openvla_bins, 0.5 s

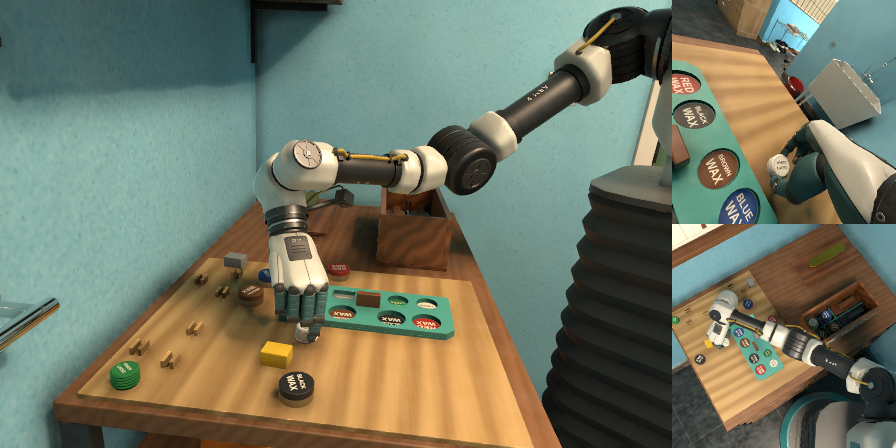R -43 152 679, -5 95 32, 36 32 -88, 18, tips 15 23 124, 15 68 125, 6 44 74, -10 40 65, -21 39 59. Base. Camera 395, 5 -95 -32

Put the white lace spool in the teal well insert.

133 107 123 128 125 127 5 129 131 127 129 125 127 128 128 125 128 128 125 129 129 126 128 128 128
